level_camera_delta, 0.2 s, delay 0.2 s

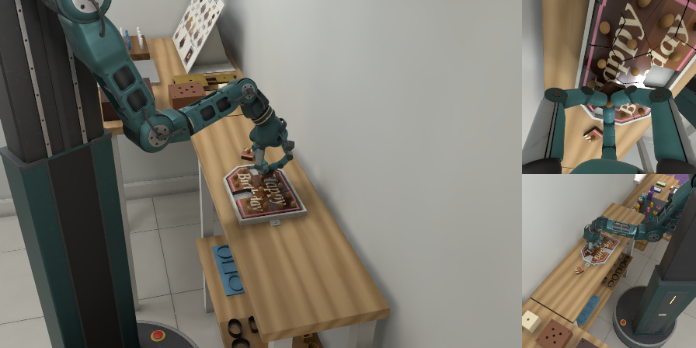R 38 805 1268, 1 100 0, -100 1 -8, 8, tips 0 -12 134, 11 6 135, -11 6 135. Base. Camera 856, 1 54 84, 100 -3 0

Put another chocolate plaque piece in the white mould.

R471514555501492501492t500505497i491495494m509495494 B500500500
